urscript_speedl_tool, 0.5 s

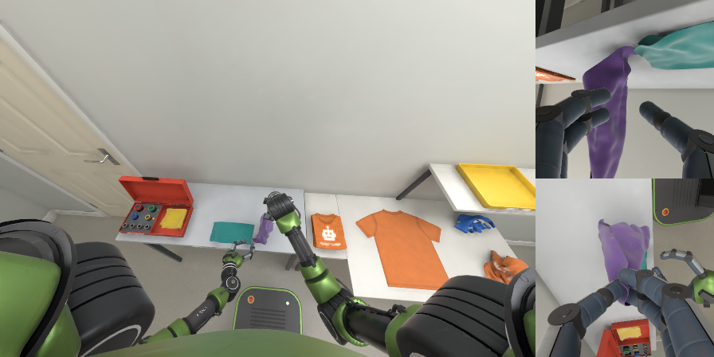R 5 759 350, -21 98 1, -14 -1 -99, 0, tips 0 -6 145, 12 2 147, -12 3 147. L -102 940 266, 48 50 72, -83 0 56, 30, tips 0 24 145, 12 -23 146, -12 -23 147. Base. Camera 1036, 0 81 59, 100 0 0

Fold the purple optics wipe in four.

speedl(in_tool([0.000, 0.000, 0.000, 0.00, 0.00, 0.00]), a=5) # right
rq_move(255) # right
set_thumb([0.000, 0.000, 0.000]) # right
set_index([0.000, 0.000, 0.000]) # right
set_middle([0.000, 0.000, 0.000]) # right
speedl(in_tool([0.000, 0.000, 0.000, 0.00, 0.00, 0.00]), a=5) # left
rq_move(195) # left
set_thumb([0.000, 0.000, 0.000]) # left
set_index([0.000, 0.000, 0.000]) # left
set_middle([0.000, 0.000, 0.000]) # left
set_base([0.000, 0.000, 0.000])
